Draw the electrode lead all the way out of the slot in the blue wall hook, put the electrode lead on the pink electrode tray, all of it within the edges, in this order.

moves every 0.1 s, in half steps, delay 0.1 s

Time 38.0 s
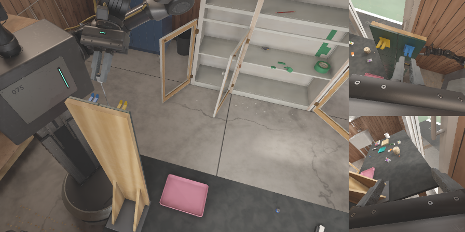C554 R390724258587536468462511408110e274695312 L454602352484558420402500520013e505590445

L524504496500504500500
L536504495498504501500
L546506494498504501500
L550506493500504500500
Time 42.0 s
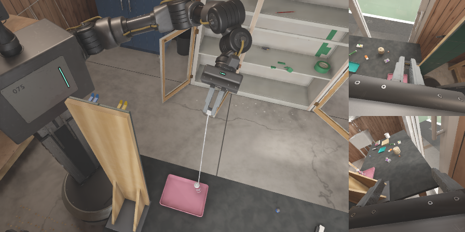C554 R390724258587536468462511408110e274695311 L524631348467558425409500540013e512609448

L448568522
L465576518
L480580511
L490564484
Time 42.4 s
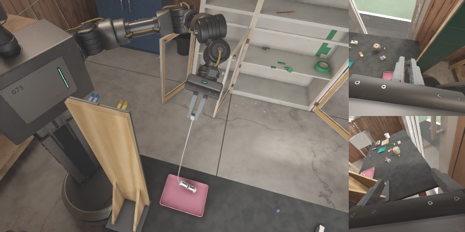C554 R390724258587536468462511408110e274695311 L518644350467557425408500540013e513621458

L494546454
L498534430
L502534423
L515540426
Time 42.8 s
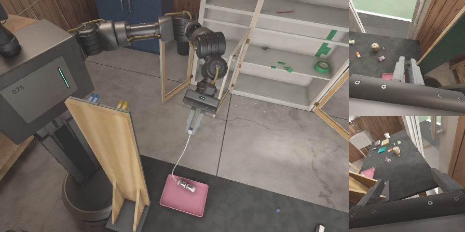C554 R389724258587536468462511408110e274695312 L517654337466558425409499541013e515624448

L532544435
L551546451
L561546465
L567548478
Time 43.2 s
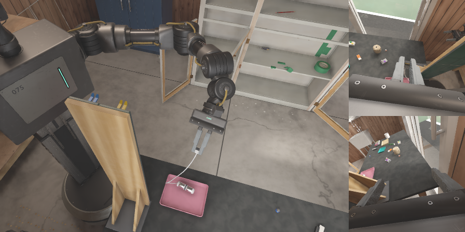C554 R390724258587536468462511408110e274695312 L528663328466557425409499541013e515626435

L568552490
L568554505
L562558516
L555562529
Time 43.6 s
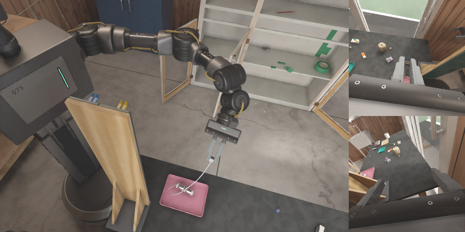C554 R390724258587536468462511408110e274695312 L540674329466557425409500541013e514628426

L545566536
L534570541
L523572541
L506576538
